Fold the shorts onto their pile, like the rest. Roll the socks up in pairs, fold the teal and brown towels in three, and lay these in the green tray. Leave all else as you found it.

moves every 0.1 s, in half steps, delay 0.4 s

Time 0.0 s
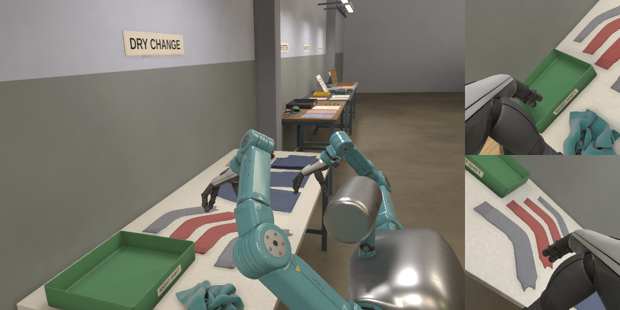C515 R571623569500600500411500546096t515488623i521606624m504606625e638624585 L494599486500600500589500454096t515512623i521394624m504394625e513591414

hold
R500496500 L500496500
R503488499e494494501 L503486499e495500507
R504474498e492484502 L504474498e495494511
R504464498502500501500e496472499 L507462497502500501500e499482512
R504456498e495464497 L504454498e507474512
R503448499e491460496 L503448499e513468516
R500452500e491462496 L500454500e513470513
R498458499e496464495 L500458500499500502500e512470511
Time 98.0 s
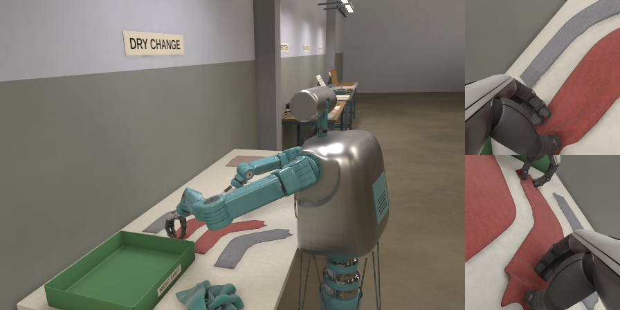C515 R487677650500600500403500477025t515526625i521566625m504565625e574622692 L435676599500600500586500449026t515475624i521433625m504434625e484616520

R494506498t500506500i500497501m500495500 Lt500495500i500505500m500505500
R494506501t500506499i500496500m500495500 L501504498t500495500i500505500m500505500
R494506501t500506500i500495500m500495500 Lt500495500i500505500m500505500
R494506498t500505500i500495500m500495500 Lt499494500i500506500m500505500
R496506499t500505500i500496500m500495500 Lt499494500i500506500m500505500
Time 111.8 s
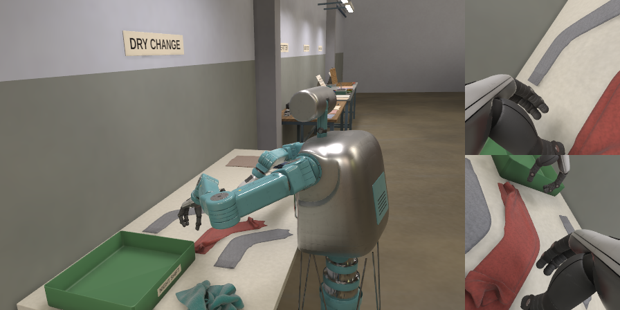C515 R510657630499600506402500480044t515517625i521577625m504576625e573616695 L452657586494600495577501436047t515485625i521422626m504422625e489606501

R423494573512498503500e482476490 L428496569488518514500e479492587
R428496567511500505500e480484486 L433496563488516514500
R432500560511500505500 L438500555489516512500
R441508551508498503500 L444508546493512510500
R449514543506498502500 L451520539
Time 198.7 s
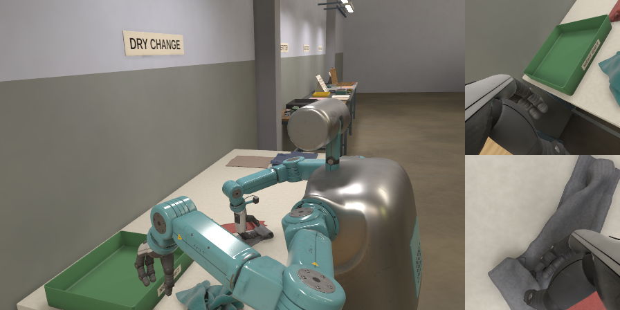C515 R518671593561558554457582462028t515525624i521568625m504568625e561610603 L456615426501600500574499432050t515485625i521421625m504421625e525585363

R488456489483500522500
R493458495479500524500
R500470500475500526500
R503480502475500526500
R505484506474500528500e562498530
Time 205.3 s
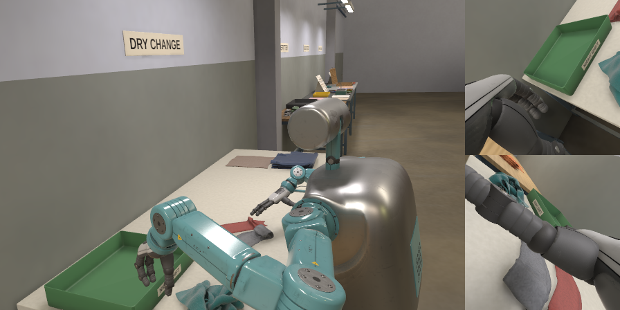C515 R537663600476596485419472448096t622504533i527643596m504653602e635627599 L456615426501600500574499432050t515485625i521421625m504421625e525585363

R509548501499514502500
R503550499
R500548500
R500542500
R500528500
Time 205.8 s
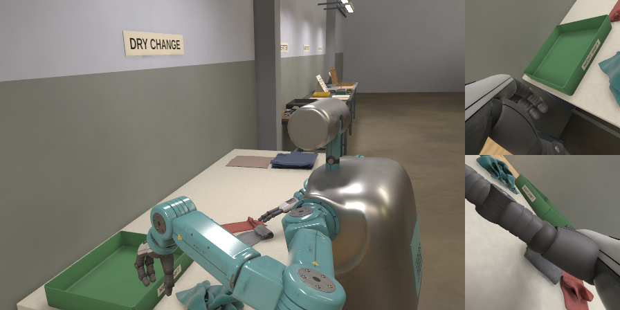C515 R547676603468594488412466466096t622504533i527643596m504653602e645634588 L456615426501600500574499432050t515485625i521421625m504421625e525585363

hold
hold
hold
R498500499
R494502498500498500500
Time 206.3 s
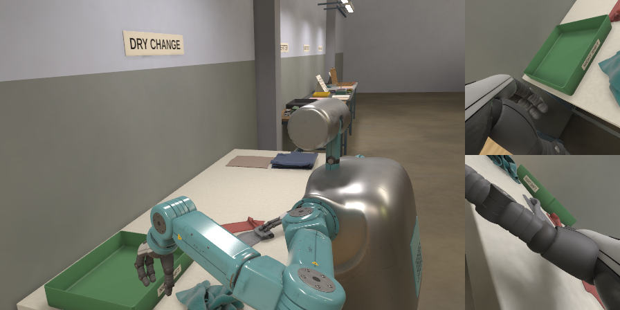C515 R547687603468594489411466469096t622504533i527643596m504653602e643639584 L456615426501600500574499432050t515485625i521421625m504421625e525585363

R490502500500496500500
R489502502500494500500
R488502499
R489502498499496502500
R489502498499496502500
R488502497500496500500
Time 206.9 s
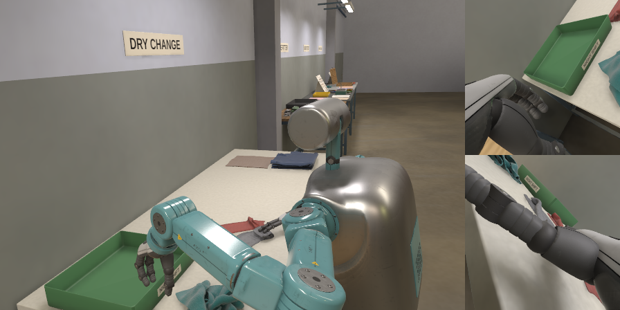C515 R546687603468594488412466468096t622504533i527643596m504653602e642640585 L456615426501600500574499432050t515485625i521421625m504421625e525585363

R488504497500496500500
R488502499500496500500
R488502499500496500500
R488502499500496500500
R489504498499496502500
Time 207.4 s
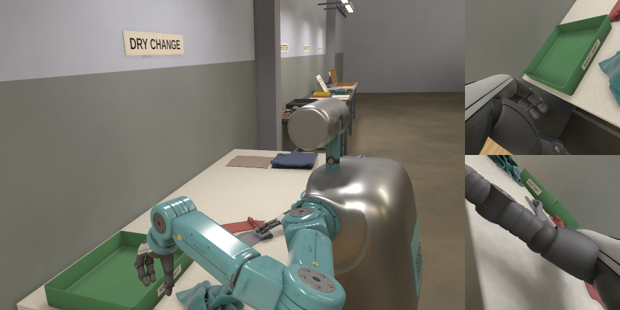C515 R543688603468594486413465464096t622504533i527643596m504653602e639641586 L456615426501600500574499432050t515485625i521421625m504421625e525585363

R489502498499496502500
R491502496500496500500
R488502497500496500500
R488502497500496500500
R488502497500496500500
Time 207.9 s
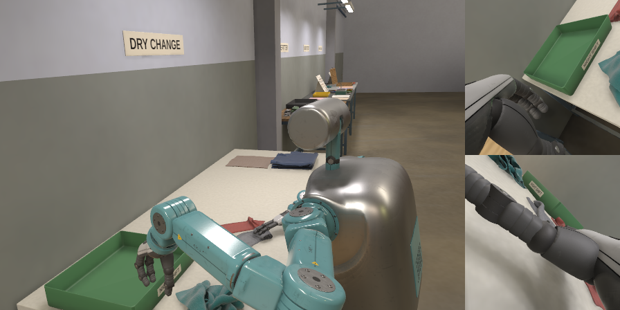C515 R540689602467593485415464461096t622504533i527643596m504653602e635642587 L456615426501600500574499432050t515485625i521421625m504421625e525585363

R489502498500496500500
R489502498
R491502496499496502500
R489502495499496502500
R488502497500496500500
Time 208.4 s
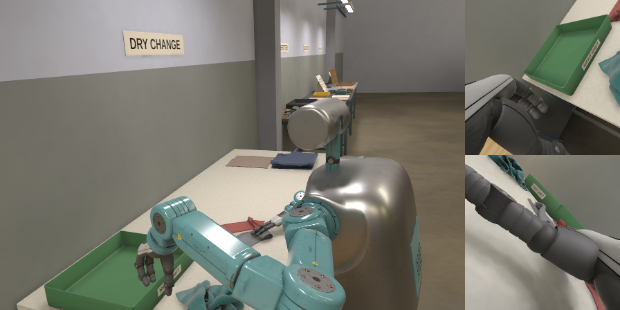C515 R537689601468593483417464458096t622504533i527643596m504653602e632644588 L456615426501600500574499432050t515485625i521421625m504421625e525585363

R489502498500496500500
R491502496500496500500
R489502495499496502500
R488500497499496502500
R488500497500496500500
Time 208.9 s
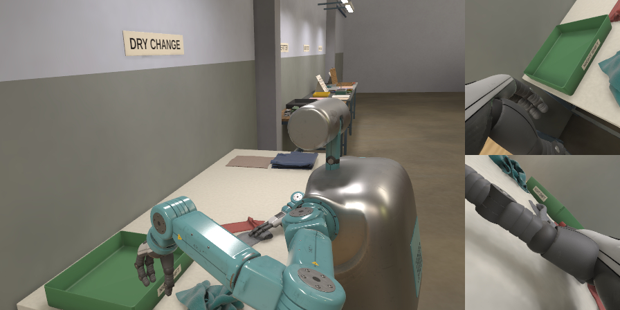C515 R534690600468593482418463455096t622504533i527643596m504653602e629645589 L456615426501600500574499432050t515485625i521421625m504421625e525585363

R491502496500496500500
hold
hold
hold
R501480498
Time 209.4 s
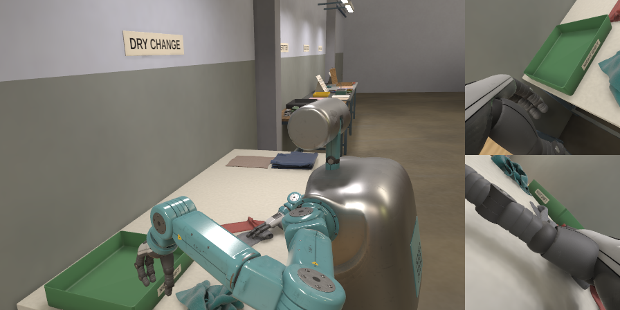C515 R531690599468593480420463452096t622504533i527643596m504653602e625646590 L456615426501600500574499432050t515485625i521421625m504421625e525585363

R500458500e513478516
R500442500
R500436500
R501430498503506495500
R502426497507510490500
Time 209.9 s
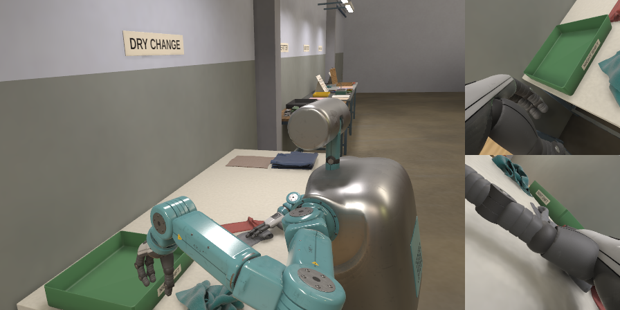C515 R530690599468593480421462452096t622504533i527643596m504653602e625646590 L456615426501600500574499432050t515485625i521421625m504421625e525585363

R503426495508510488500
R503432495505510489500
R503440495504510491500
R503452495506508492500
R502472497
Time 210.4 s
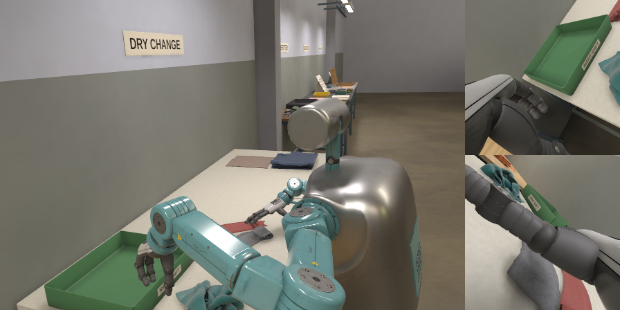C515 R531671599471594484418467454096t622504533i527643596m504653602e630636596 L456615426501600500574499432050t515485625i521421625m504421625e525585363

R501490498
hold
hold
Rt500499505i499498503m500500501
Rt490489531i498491510m500494506
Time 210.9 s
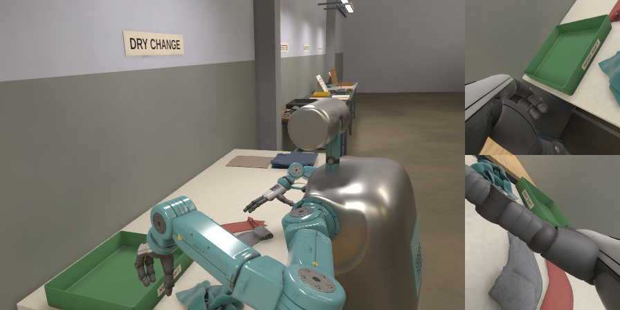C515 R532658598478597490412476459096t622504533i527643596m504653602e632626602 L456615425501600500574499432050t515485625i521421625m504421625e525585363

Rt469481557i496479519m500479516
Rt441480569i495471522m500465520
Rt415493557i496472517m500466514
Rt428502533m500476508
Ri499491504m500486503
Rt482504503
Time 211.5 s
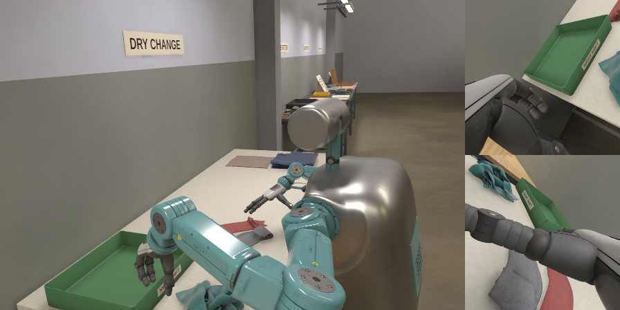C515 R532657597478597490412476459096t618497553i526638603m504650606e632626602 L456615426501600500574499432050t515485625i521421625m504421625e525585363

Rt491502501
R499500502t493506501i500489501m500494500
R499502502t496511501i500488501m500489500
R499506502500502500500t498513501i500489500m500488500
R499506502499502502500t499514500i500490500m499488500
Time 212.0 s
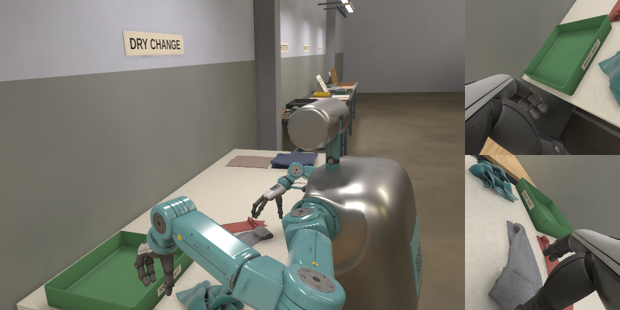C515 R532658597478597490412476459096t522487623i521606624m505607625e632626602 L456615426501600500574499432050t515485625i521421625m504421625e525585363

R500506500t499513500i500487500m499488500
R499508502499502502500t500512500i500487500m500488500
R499508502t500513500i500488500m500488500
R499508502499502502500t500511500i500488500m500488500
R499508502499502502500t500510500i500493500m500488500
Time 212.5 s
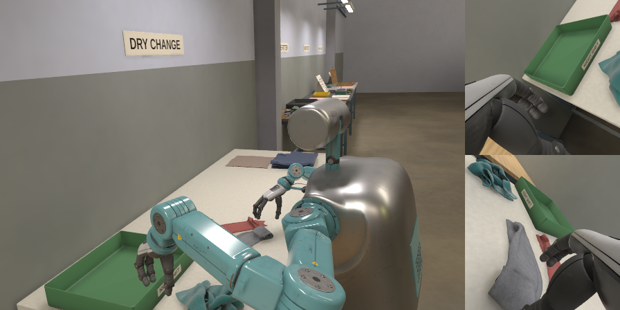C515 R532658598477597490412475459075t515502624i521591625m504593625e632627602 L456615426501600500574499432050t515485625i521421625m504421625e525585363

R499508504499502502500t500508500i500495500m500495500
R499510504499502502500t500502500i500497500m500495500
R499510502499502502500t500503500
R499510502499502502500t501505499i500496499m500497499
R499508502499502502500t500501500i500499500m500499500
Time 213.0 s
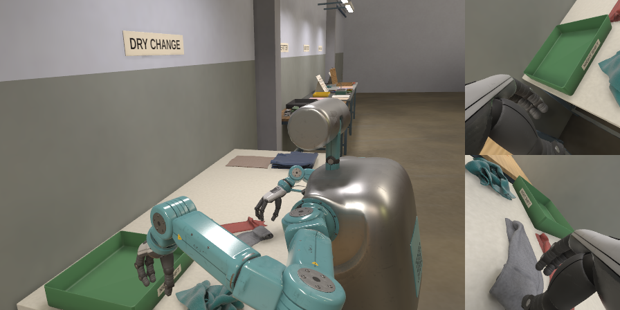C515 R531660598476596489412474461038t515519624i521572625m504574625e632628600 L456615426501600500574499432050t515485625i521421625m504421625e525585363

R499508502t500505499i500496499m500498499
R499508502501502503500t500499500i500501500m500500501
R499508502
R501508503499502502500i500503501
R499508504
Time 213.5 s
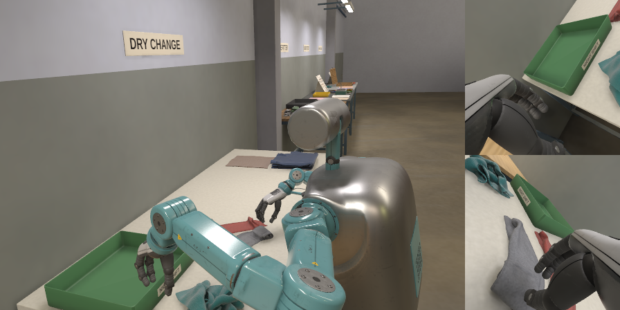C515 R531663599474596489411472463028t515526624i521568625m504569625e633630599 L456615426501600500574499432050t515485625i521421625m504421625e525585363

R499508502499502502500
R499506502
R499506502
R499504502
hold
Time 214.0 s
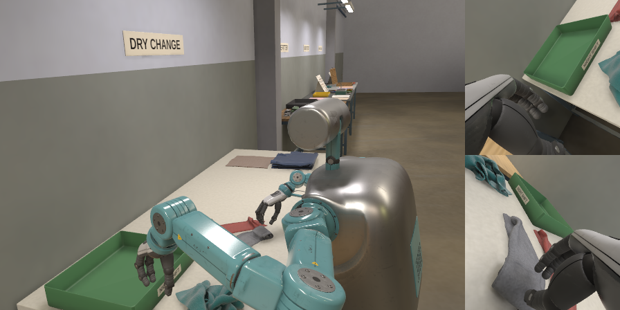C515 R531665600473595489411470464029t515525624i521569625m504569626e633632598 L456615426501600500574499432050t515485625i521421625m504421625e525585363

hold
R501510498499502502500
R501522498
R500530500
R500530500
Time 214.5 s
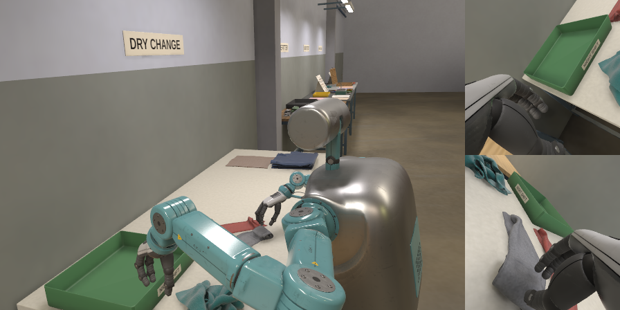C515 R531666600472595489411470465029t515525624i521569626m504569626e633632598 L456615426501600500574499432050t515485625i521421625m504421625e525585363

R500528500
R501526498
R500516500
hold
hold
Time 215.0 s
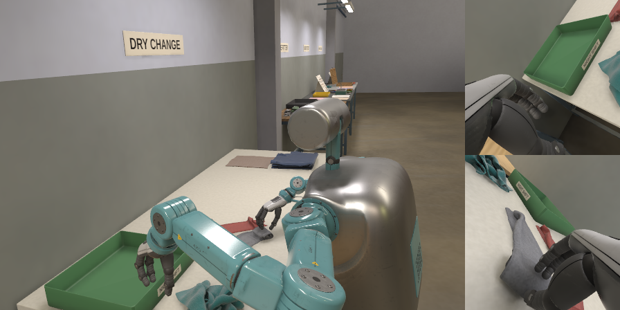C515 R531672600471595488411469466029t515525624i521569626m504569626e633635596 L456615426501600500574499432050t515485625i521421625m504421625e525585363

hold
Rm500500499
Rt500504501i500494500m500494500
hold
R500502500502498501500t500504500i500494500m500495500
Rt500506500i500494500m500494500
Ri500494500m500494500
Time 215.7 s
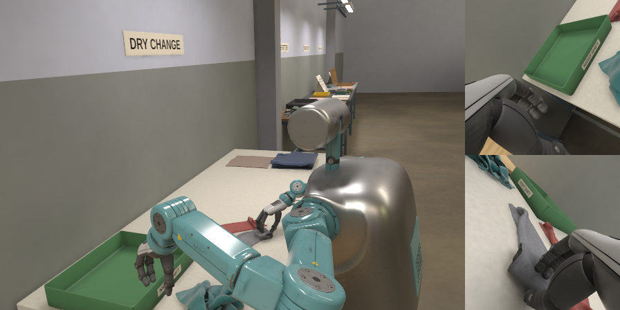C515 R531675600471595488411469466029t515525624i521569626m504569625e633637594 L456615426501600500574499432050t515485625i521421625m504421625e525585363

R500502500t500505500i500493500m500494500
Rt500506499i500493499m500494499
Rt500506499i500492499m500494499
R500504500t500505500i500492499m500494500
Rt500505500i500493499m500495500
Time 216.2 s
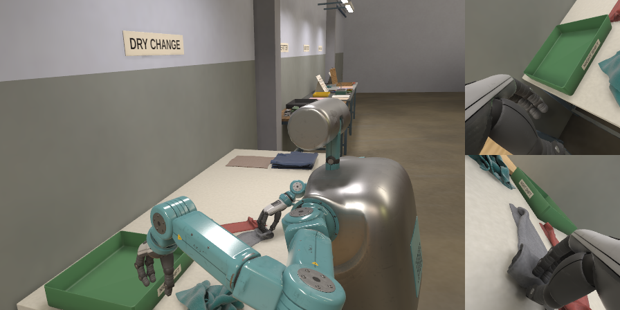C515 R531675600471595489412468465013t515532625i521560626m504559626e633637594 L456615425501600500574499432050t515485625i521421625m504421625e525585363

Rt500506500i500497499m500494500
Rt500503499m500493499
Rt501515495i499489496m501494497
R500506500t502526490i498481493m501491494
Rt504534485i498476490m501488493
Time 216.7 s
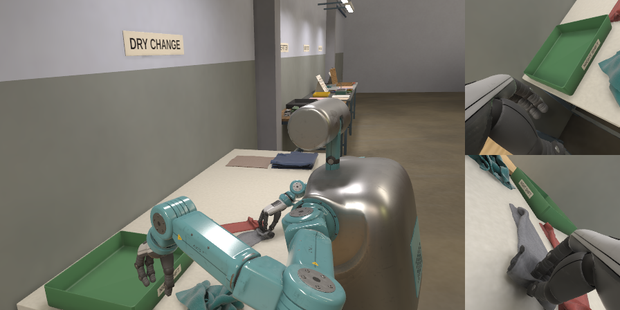C515 R530675600470595489412468465004t515535625i521555627m504554626e632637594 L456615425501600500574499432050t515485625i521421625m504421625e525585363

hold
Rm502489494
Rt504534485m503489494
hold
hold
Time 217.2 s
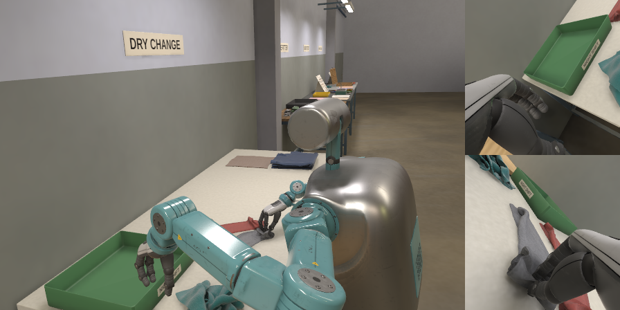C515 R530675599470595489412468465001t514535625i519552626m502551626e632637594 L456615425501600500574499432050t515485625i521421625m504421625e525585363

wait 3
R498496499503498492500
R497490498506496485500
R492484497507494478500
R492480497507494478500
R491480496509494477500
